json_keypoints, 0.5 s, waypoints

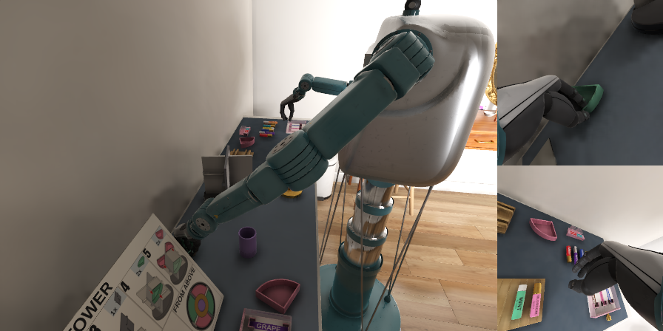R 480 -445 950, -6 3 -100, 93 -36 -7, 15, tips 15 32 125, 24 62 126, 6 62 126. L 488 456 822, 0 0 -100, -100 6 0, 0, tips 15 -39 124, 24 -54 125, 6 -54 125. Base. Camera 61 918 1465, 38 -78 -49, -90 -43 -2
{"right": {"points": [487.5, -447.8, 1069.4, 463.7, -438.4, 950.9, 496.4, -451.0, 948.5], "thumb": [15.5, 31.8, 124.9], "index": [24.1, 62.2, 125.7], "middle": [6.4, 61.8, 125.6]}, "left": {"points": [487.5, 455.7, 942.1, 477.6, 456.2, 822.1, 497.6, 455.0, 822.1], "thumb": [15.2, -39.5, 123.7], "index": [23.5, -53.9, 124.9], "middle": [6.1, -54.3, 124.7]}, "base": [0.0, 0.0, 0.000]}

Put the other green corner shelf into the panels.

{"right": {"points": [487.4, -447.8, 1069.4, 463.8, -438.4, 950.9, 496.3, -450.9, 948.5], "index": [24.1, 61.8, 125.7], "middle": [6.4, 61.7, 125.6]}, "left": {"points": [487.5, 455.6, 957.5, 477.7, 456.2, 837.5, 497.6, 454.8, 837.6], "thumb": [16.2, -47.2, 121.2], "index": [22.5, -48.9, 123.1], "middle": [6.0, -49.2, 123.0]}, "base": [-0.1, 0.3, 0.000]}
